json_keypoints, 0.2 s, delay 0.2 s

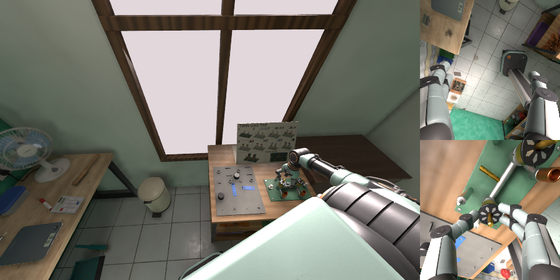R 296 -603 92, -5 0 -100, -97 -22 5, 31, tips 0 -26 146, 12 22 146, -12 23 147. L 389 452 521, 1 -1 -100, 0 -100 1, 126, tips 0 75 145, 12 -74 147, -12 -74 147. Base. Head -26 46. Camera 125 -35 862, 63 -30 -72, -43 -90 0
{"right": {"points": [302.0, -602.8, 212.1, 320.8, -597.0, 90.9, 270.6, -608.3, 93.5], "thumb": [0.0, -26.3, 145.7], "index": [11.5, 21.6, 146.4], "middle": [-11.5, 22.9, 147.0]}, "left": {"points": [387.0, 453.0, 641.3, 388.6, 379.1, 521.9, 388.6, 525.1, 520.8], "thumb": [0.0, 75.1, 145.4], "index": [11.5, -74.1, 146.5], "middle": [-11.5, -74.1, 146.5]}, "base": [0.0, 0.0, 0.000], "head": [-0.449, 0.801]}

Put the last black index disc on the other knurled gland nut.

{"right": {"points": [302.2, -602.9, 212.2, 325.4, -596.1, 90.8, 266.3, -609.3, 93.9], "thumb": [0.0, -31.8, 145.7], "index": [11.5, 26.7, 146.4], "middle": [-11.5, 28.2, 147.1]}, "left": {"points": [387.0, 453.0, 641.4, 388.7, 379.0, 522.0, 388.7, 525.1, 520.8]}, "base": [0.0, 0.2, 0.000]}
